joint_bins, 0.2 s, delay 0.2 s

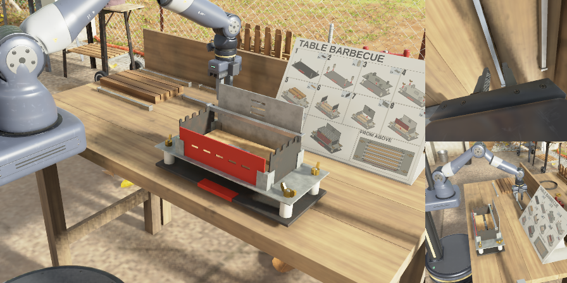R joints 15 65 52 0 63 -104, 643 -154 62, 0 0 -100, 100 -2 0, 30. Torso joints 533. Base. Camera -437 -985 582, 69 56 -45, 64 -77 2

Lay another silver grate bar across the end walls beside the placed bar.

128 135 127 128 123 128 55 128 128 128 128
